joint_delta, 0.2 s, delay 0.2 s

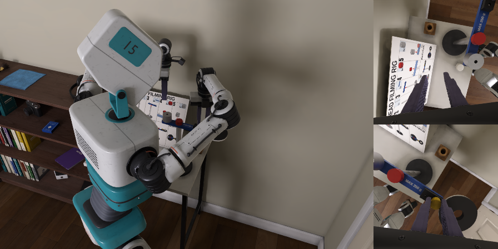R joints 112 4 -105 71 -64 85 9, 489 19 1048, 0 0 -100, 82 -57 0, 24. L joints 124 51 -110 98 -69 94 5, 454 275 1088, 0 0 -100, -64 -77 0, 40. Torso joints 385. Base. Camera -310 -801 1929, 51 60 -61, 78 -63 4

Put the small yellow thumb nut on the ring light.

R537487441501556463962476 L500500500499500500500500 B500500500
